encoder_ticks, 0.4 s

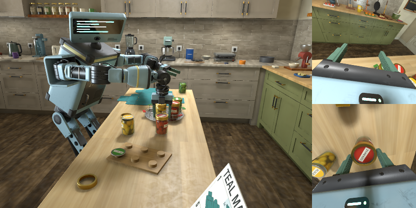R joints 121 21 -100 58 98 -85 -70, 649 -186 107, 0 0 -100, 96 29 0, 71. L joints 109 65 -83 130 15 -67 -99, 589 279 250, 96 2 -27, 2 -100 0, 94. Torso joints 406. Base. Camera 1028 -1243 553, -35 88 -32, 93 37 1
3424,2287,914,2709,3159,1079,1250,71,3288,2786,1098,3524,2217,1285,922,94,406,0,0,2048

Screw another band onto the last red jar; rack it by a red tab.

3434,2288,896,2713,3171,1091,1842,58,3290,2786,1100,3524,2220,1284,920,94,405,0,0,2048
